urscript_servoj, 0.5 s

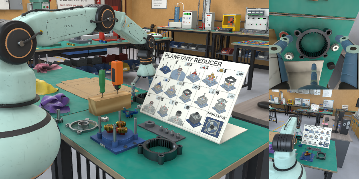R joints -14 72 40 -2 59 42, 693 169 52, 9 1 -100, 88 -46 7, 127, tips 0 -72 146, 62 36 146, -62 36 147. Torso joints 319. Base. Camera -257 -825 452, 63 73 -27, 75 -66 0
servoj([-0.2403, 1.2543, 0.7053, -0.0374, 1.0253, 0.7398])
rq_move(26)
set_thumb([0.000, -0.072, 0.146])
set_index([0.062, 0.036, 0.146])
set_middle([-0.062, 0.036, 0.147])
set_torso([0.319])
set_base([0.000, 0.000, 0.0000])

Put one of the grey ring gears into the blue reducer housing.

servoj([-0.2369, 1.3070, 0.6769, -0.0310, 0.9959, 0.7281])
set_index([0.063, 0.036, 0.146])
set_middle([-0.063, 0.036, 0.146])
